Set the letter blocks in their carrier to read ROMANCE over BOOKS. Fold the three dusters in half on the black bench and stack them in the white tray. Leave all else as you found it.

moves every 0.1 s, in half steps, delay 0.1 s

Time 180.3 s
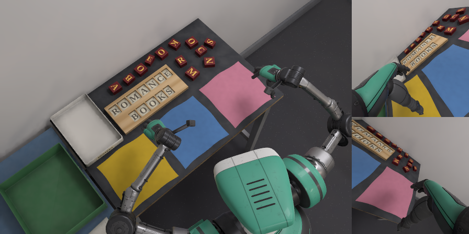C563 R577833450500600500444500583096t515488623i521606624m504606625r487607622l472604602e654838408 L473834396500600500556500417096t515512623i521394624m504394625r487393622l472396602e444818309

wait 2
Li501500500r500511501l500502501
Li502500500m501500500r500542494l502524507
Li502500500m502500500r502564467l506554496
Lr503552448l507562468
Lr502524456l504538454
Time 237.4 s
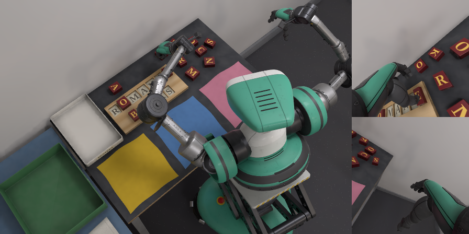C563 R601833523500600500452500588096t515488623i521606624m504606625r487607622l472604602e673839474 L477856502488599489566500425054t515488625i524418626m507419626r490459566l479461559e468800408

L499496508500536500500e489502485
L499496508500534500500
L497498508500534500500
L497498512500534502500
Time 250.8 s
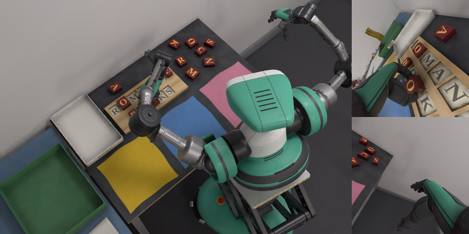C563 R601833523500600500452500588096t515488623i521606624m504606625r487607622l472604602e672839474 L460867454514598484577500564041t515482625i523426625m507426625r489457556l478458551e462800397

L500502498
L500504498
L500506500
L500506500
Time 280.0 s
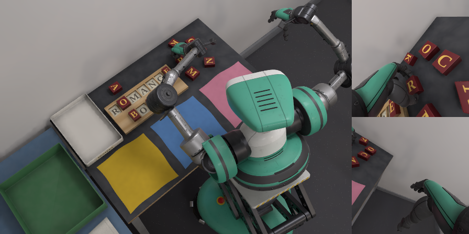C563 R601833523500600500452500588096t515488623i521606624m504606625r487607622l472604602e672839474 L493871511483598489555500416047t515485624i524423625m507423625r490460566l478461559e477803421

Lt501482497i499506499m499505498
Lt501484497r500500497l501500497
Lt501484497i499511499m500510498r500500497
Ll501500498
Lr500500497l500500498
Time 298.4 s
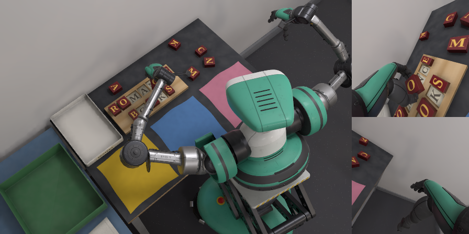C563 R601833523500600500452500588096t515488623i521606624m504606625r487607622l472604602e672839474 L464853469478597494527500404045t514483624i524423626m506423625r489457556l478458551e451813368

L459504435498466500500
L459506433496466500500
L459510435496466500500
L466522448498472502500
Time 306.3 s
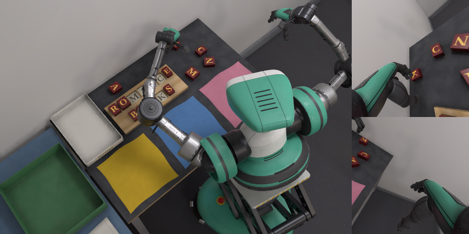C563 R601833523500600500452500588096t515488623i521606624m504606625r487607622l472604602e673839474 L481857523479597509455498411052t515487624i524419625m506419625r490460567l479461559e464816414

L515520565502526500500e557530566
L509524545502518502500
L503530520
L498528504502502500500
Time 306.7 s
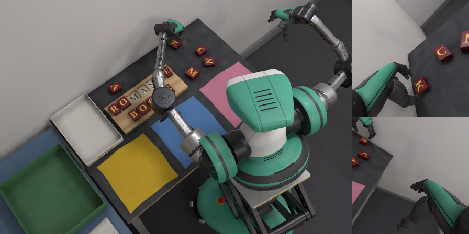C563 R601833523500600500452500588096t515488623i521606624m504606625r487607622l472604602e672839474 L485862535480597513441499419052t515487624i524419625m506419625r490460567l479461559e476821428

L498518500
L500510500
hold
hold
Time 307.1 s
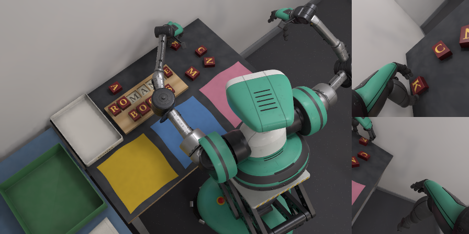C563 R601833523500600500452500588096t515488623i521606624m504606625r487607622l472604602e672839474 L484866536481597513441499419052t515487624i524419625m506419625r490460567l479461559e476824428

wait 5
L500500498
L500504498
L500508500
L500510500
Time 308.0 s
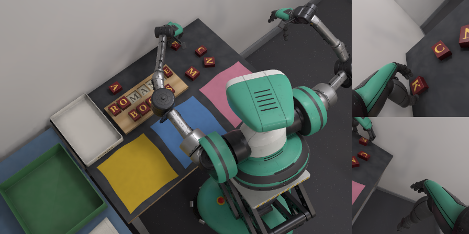C563 R601833523500600500452500588096t515488623i521606624m504606625r487607622l472604602e672839474 L484866535481597513441499419052t515487624i524419625m506419625r490460567l479461559e476824428

L502510500
L500510500
L500510500
L500510500
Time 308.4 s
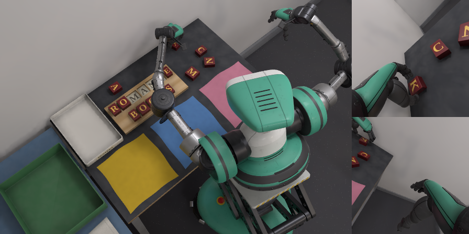C563 R601833523500600500452500588096t515488623i521606624m504606625r487607622l472604602e672839474 L484868536481597513441499419052t515487624i524419625m506419625r490460567l479461559e476825428

L500510498
L500508498
L500506500
L500504500
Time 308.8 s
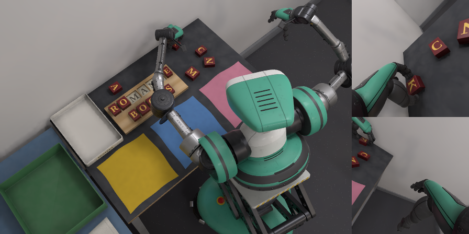C563 R601833523500600500452500588096t515488623i521606624m504606625r487607622l472604602e672839474 L484871536481597513441499419052t515487624i524419625m506419625r490460567l479461559e475826428

L500502500
hold
hold
Lt500497500i500503500m500503500
Lt500492500i500508500m500509500
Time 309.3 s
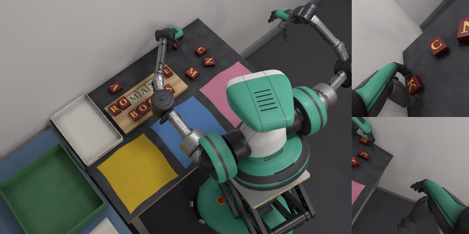C563 R601833523500600500452500588096t515488623i521606624m504606625r487607622l472604602e672839474 L484872536481597513441499419052t515487624i524419625m506420625r490460567l479461559e476827428

Lt500488500i500512500m500512500
Lt500496500i500505500m500504500
Lt500495499i499502500m500502499r500500499
Lt501489498i499503499m500504498r500500497l500500498
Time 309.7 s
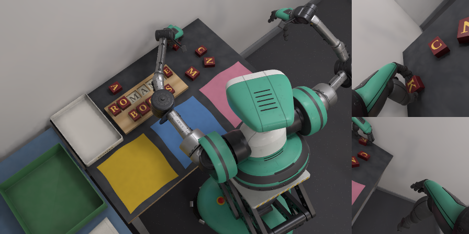C563 R601833523500600500452500588096t515488623i521606624m504606625r487607622l472604602e672839474 L484871536481597513441499419038t515480625i524427626m506427626r490460567l479461559e476827428

Lt501483496i499507498m500508497
Lr500500497l501500497
Lt501483496i499509498m500509497r500500497
Lr500500497l501499498
Lm499509498r500500497l500500498
Lr500500497l500500498
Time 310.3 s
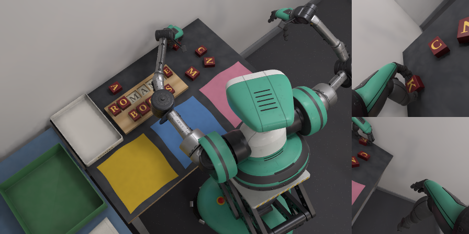C563 R601833523500600500452500588096t515488623i521606624m504606625r487607622l472604602e672839474 L484872536481597513441499419035t515478624i523428625m507428625r490460562l479460556e476827428

hold
Lr500499497l500499498
hold
hold
L502482498r500499499l500499498
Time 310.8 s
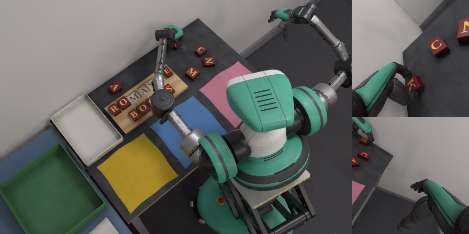C563 R601833523500600500452500588096t515488623i521606624m504606625r487607622l472604602e672839474 L484872536481597513441499419035t515478624i523428625m506428625r490459558l479459553e476827428

L502466496500496502500
L503466490500486500500
L505478486500476500500r499499499e485470481
L505486486500470500500e486466479
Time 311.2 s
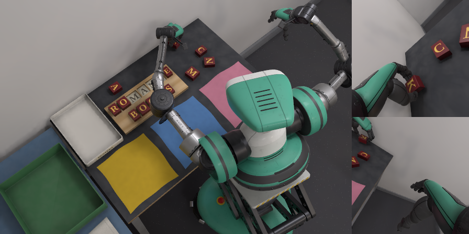C563 R601833523500600500452500588096t515488623i521606624m504606625r487607622l472604602e672839474 L485867535480597513445499417035t515478624i523428625m506428625r490459557l478458551e475824427

L505492486500468500500
L505492484500468500500
L505494484500468500500
L505494484500466500500
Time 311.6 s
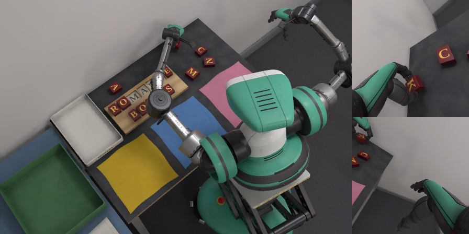C563 R601833523500600500452500588096t515488623i521606624m504606625r487607622l472604602e672839474 L486864531477597508465499406035t515478624i523428625m506428625r490458556l478458551e472817423

L507496483500466500500
L505496486500468500500
L505496486500468500500t500484496r500499499
L507496483500466500500e512474501
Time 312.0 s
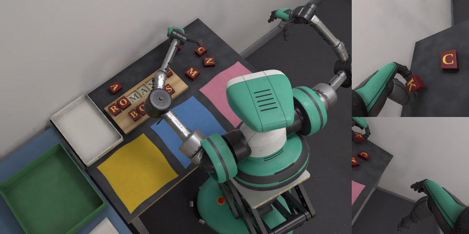C563 R601833523500600500452500588096t515488623i521606624m504606625r487607622l472604602e672839474 L486864528476597502490500401035t515478624i523428625m506428625r490458556l478458551e472812421

L507498483498466500500e516474505
L505498486498468500500
L505500486500468500500
L505500484500468500500
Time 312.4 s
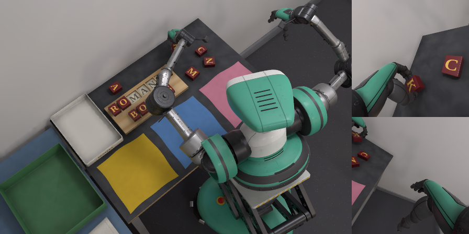C563 R601833523500600500452500588096t515488623i521606624m504606625r487607622l472604602e672839474 L488863524476597496515500401035t514478624i523428625m506428625r490457556l478458551e475808422

L505500484500468500500
L505502484500468500500
L505504484500468500500
L505504486498466500500e525486512
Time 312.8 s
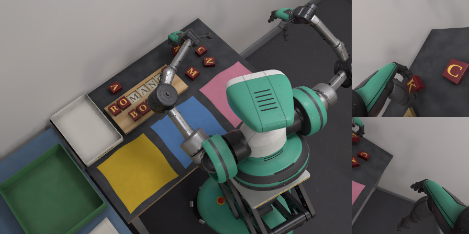C563 R601833523500600500452500588096t515488623i521606624m504606625r487607622l472604602e672839474 L489864521478597491538500408035t514478624i523428625m506428625r490457556l478458551e477806423

L505504486498466500500e527486514
L505502484500468500500e519494513
L505504484500468500500
L503504486498472500500
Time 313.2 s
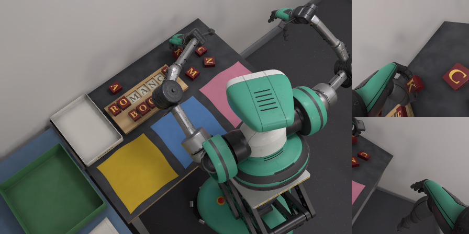C563 R601833523500600500452500588096t515488623i521606624m504606625r487607622l472604602e672839474 L490865517481597486560500420035t514478624i523428625m506428625r490457556l478458551e482804425

L503506488498476500500
L503516492500484500500
L502524496500490502500
L500520498
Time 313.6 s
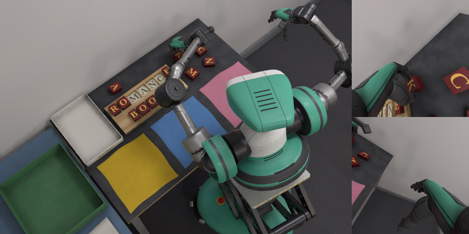C563 R601833523500600500452500588096t515488623i521606624m504606625r487607622l472604602e672839474 L490867515484597483573500432035t514478624i523428625m506428625r490457556l478458551e484805428

L500512500
hold
hold
hold
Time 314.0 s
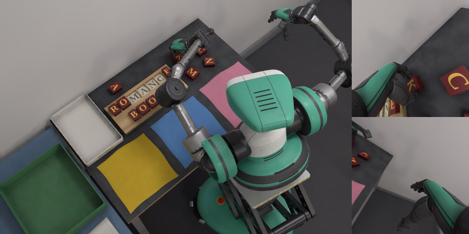C563 R601833523500600500452500588096t515488623i521606624m504606625r487607622l472604602e672839474 L491870514484597482575500433035t514478624i523428625m506428625r490457556l478458551e485806429

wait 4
L500500498
L500504498
L500504500
L500504500
L500504500
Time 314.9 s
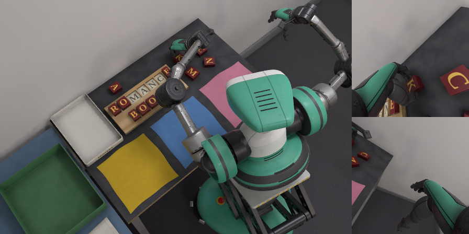C563 R601833523500600500452500588096t515488623i521606624m504606625r487607622l472604602e672839474 L490871514484597482575500433035t514478624i523428625m506428625r490457556l478458551e484806429

hold
L500502498
hold
hold
L500500500
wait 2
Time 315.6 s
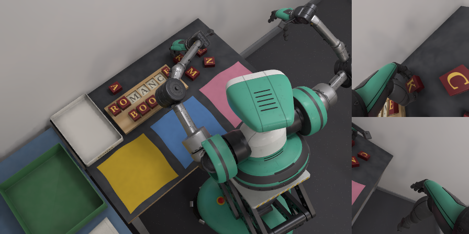C563 R601833523500600500452500588096t515488623i521606624m504606625r487607622l472604602e672839474 L490871514484597482575500433037t515480624i523427625m506428626r490457556l478458551e484807429

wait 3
Lt500492499i500504500m500505499
Lt501500500i500501500m500501500
Lt500501500i500499500m500499500
Lt500501500i500498500m500498500
Lt500502500i500497500m500498500
Lt500502500i500497500m500497500
Lt500508500i500492500m500491500r500501504l500501503
Lt500509500i500492500m500490500
Li500493500r500502507l501502506
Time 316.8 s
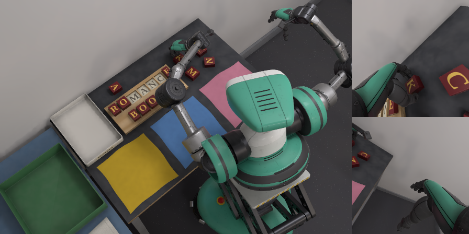C563 R601833523500600500452500588096t515488623i521606624m504606625r487607622l472604602e672839474 L490872514484597482575500433049t514485624i523421625m506421626r490458558l478459552e484807429

Ll500501503
Lr500500504
Lt501501500r500500502l500500502
Lr500500502
hold
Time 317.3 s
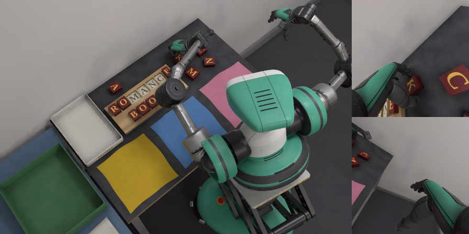C563 R601833523500600500452500588096t515488623i521606624m504606625r487607622l472604602e672839474 L490872514484597482575500433059t515490624i523416625m506416626r490459564l478460557e484807429

Lr500500502l501500502
hold
L500494500
L500488500
L502478498
L502468498
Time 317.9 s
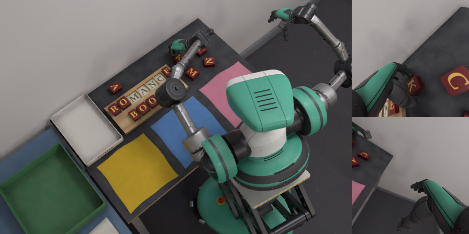C563 R601833523500600500452500588096t515488623i521606624m504606625r487607622l472604602e672839474 L490870515484597482575500433060t515490624i523416625m506416626r490459566l479461559e484806429

L500472498
L500486500
L500496500
hold
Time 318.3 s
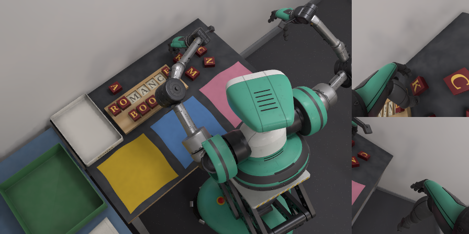C563 R601833523500600500452500588096t515488623i521606624m504606625r487607622l472604602e672839474 L490866514484597482575500433060t515490624i523416625m506416626r490459566l479461559e484805428

hold
L500496500500506502500
L500494500500512500500
L500494498502520500500
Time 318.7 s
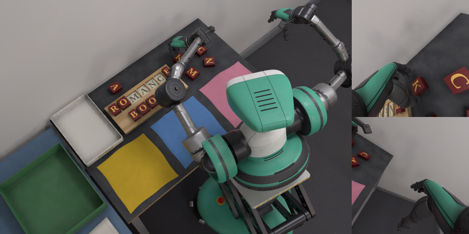C563 R601833523500600500452500588096t515488623i521606624m504606625r487607622l472604602e672839474 L491865514483597483573501431060t515490624i523416625m506416626r490459566l479461559e484805428

L502496498502528500500
L502494498500532498500
L500494498500532498500e474494474
L500494498502532500500
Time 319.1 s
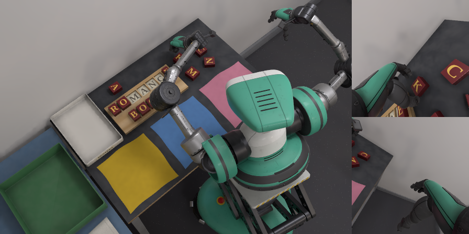C563 R601833523500600500452500588096t515488623i521606624m504606625r487607622l472604602e672839474 L491864514480597487557500418060t515491624i523416625m506416626r490459566l479461559e479804424

L502494498500532500500
L500496498500532498500
L500498498500532498500
L500498498500532498500
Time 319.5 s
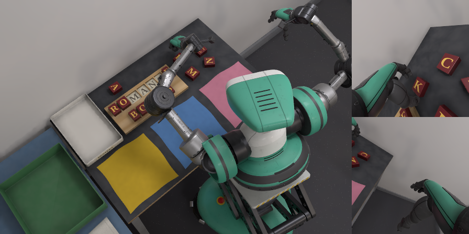C563 R601833523500600500452500588096t515488623i521606624m504606625r487607622l472604602e673839474 L491863514478597492535500406060t515491624i523416625m506416626r490459566l479461559e474804419

L500496498500534498500e479506479
L500496498502534498500
L500498498502532498500
L500500498500532498500
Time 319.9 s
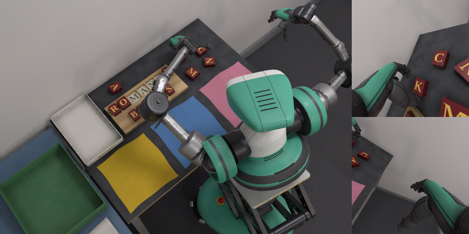C563 R601833523500600500452500588096t515488623i521606624m504606625r487607622l472604602e672839474 L491863514478597498510500401060t515491624i523416625m506416626r490459566l479461559e469805414

L500500500500532498500
L500500500500532498500e487510487
L500502498500532498500
L500500498500532500500
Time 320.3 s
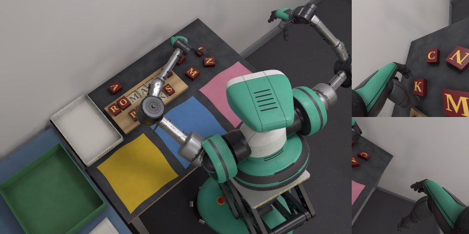C563 R601833523500600500452500588096t515488623i521606624m504606625r487607622l472604602e672839474 L491863514479598503486500401060t515490624i523416625m506416626r490459566l479461559e465808411

L498500498500532498500
L498502498500534498500
L500504498500534498500
L500504500500532498500
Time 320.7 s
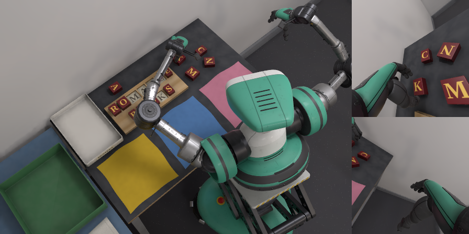C563 R601833523500600500452500588096t515488623i521606624m504606625r487607622l472604602e672839474 L491864514481598508462500408060t515491624i523416625m506416626r490459566l479461559e462813409

L500504500500532500500e496518502
L500504498500528500500
L500504498500524498500
L500504498498520498500
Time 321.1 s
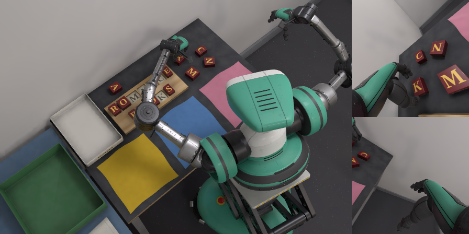C563 R601833523500600500452500588096t515488623i521606624m504606625r487607622l472604602e672839474 L491865514484598512442500418060t515491624i523416625m506416626r490459566l479461559e461817410

L500502500498514500500
L500502500500508500500
L500502500500504500500
L500502498
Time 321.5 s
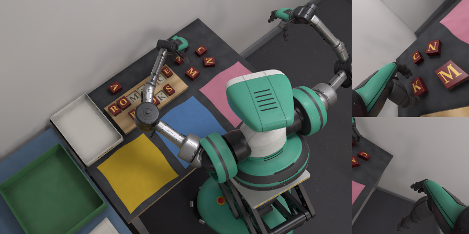C563 R601833523500600500452500588096t515488623i521606624m504606625r487607622l472604602e672839474 L491866514485598512435500424060t515491624i523416625m506416626r490459566l479461559e461820411

hold
L500500500
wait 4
L500500498
L500504498
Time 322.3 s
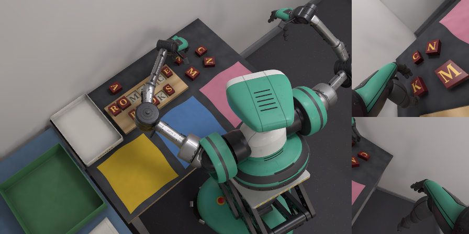C563 R601833523500600500452500588096t515488623i521606624m504606625r487607622l472604602e672839474 L491866514485598512435499424060t515491624i523416625m506416626r490459566l479461559e461820411

L498508498
L498510500500502498500
L500510500
L500512498500500500500
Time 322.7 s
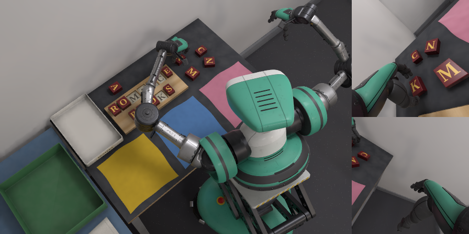C563 R601833523500600500452500588096t515488623i521606624m504606625r487607622l472604602e672839474 L490868514486598512434500425060t515491624i523416625m506416626r490459566l479461559e461821411

L500510498
L500510500
L500508500
L500508500
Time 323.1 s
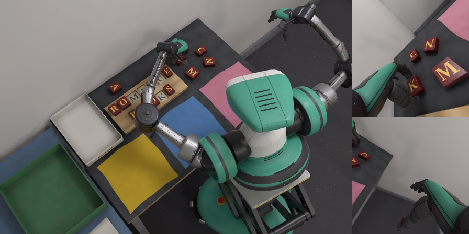C563 R601833523500600500452500588096t515488623i521606624m504606625r487607622l472604602e672839474 L490870514486598512434500425060t515491624i523416625m506416626r490459566l479461559e461822410

L500506500
L500504500
L500502500
hold
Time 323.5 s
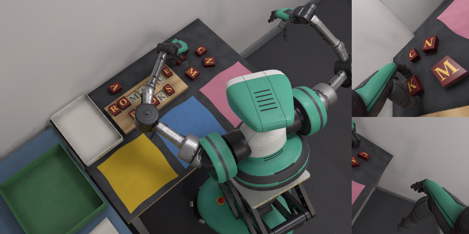C563 R601833523500600500452500588096t515488623i521606624m504606625r487607622l472604602e672839474 L490871514486598512434500425060t515491624i523416625m506416626r490459566l479461559e461823411

L502500498
hold
hold
Lt500494500i500506500m500506500
Lt500488500i500511500m500511500
